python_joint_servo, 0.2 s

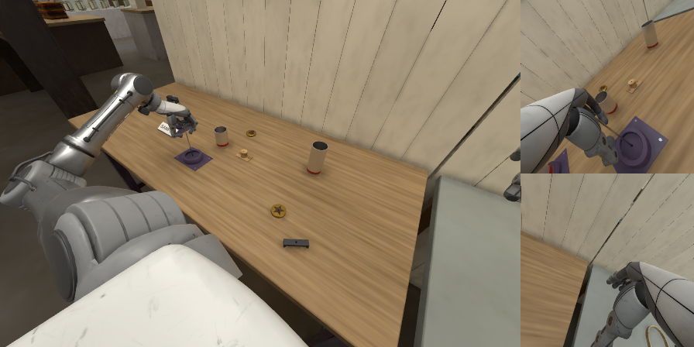R joints 105 50 -67 104 -101 94 -100, 558 -39 332, 0 0 -100, 100 -8 0, 104, tips 9 -10 133, 25 112 135, 7 113 135, -11 113 131. L joints -34 64 55 102 90 -77 -23, 315 747 117, 3 -2 -100, -100 10 -3, 12, tips 16 -31 122, 18 -71 124, 7 -47 83, -11 -44 72. Torso joints 643. Base. Camera 107 65 545, 47 54 -70, 75 -66 0
right.servo_j([1.838, 0.881, -1.164, 1.823, -1.771, 1.642, -1.745])
right.gripper.move(0.104)
right.move_thumb(0.009, -0.010, 0.133)
right.move_index(0.025, 0.112, 0.135)
right.move_middle(0.007, 0.113, 0.135)
right.move_ring(-0.011, 0.113, 0.131)
left.servo_j([-0.600, 1.110, 0.956, 1.772, 1.573, -1.347, -0.405])
left.gripper.move(0.012)
left.move_thumb(0.016, -0.031, 0.122)
left.move_index(0.018, -0.071, 0.124)
left.move_middle(0.007, -0.047, 0.083)
left.move_ring(-0.011, -0.044, 0.072)
torso.move(0.643)
base.move(0.000, 0.000, 0.000)

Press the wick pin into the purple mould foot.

left.servo_j([-0.607, 1.164, 1.025, 1.749, 1.615, -1.406, -0.383])
left.move_index(0.018, -0.070, 0.124)
left.move_middle(0.007, -0.047, 0.081)
